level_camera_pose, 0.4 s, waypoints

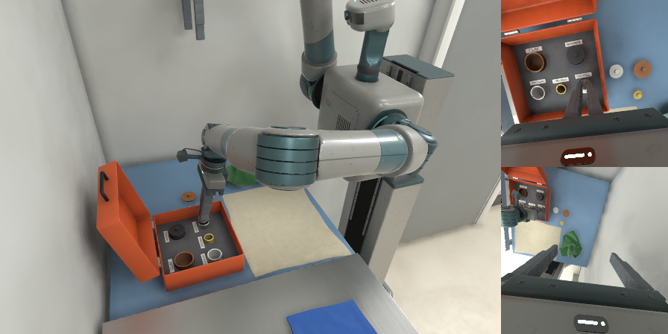R -168 235 1067, 0 100 0, -39 0 92, 128. L -128 679 731, -20 98 -7, -31 0 95, 11. Base. Camera 749, 1 57 82, 100 -2 0
R458559517500600500461500592128 L468670433480598493469500595011 B500500500

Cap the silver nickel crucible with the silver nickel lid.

L468671433480598493469500595009
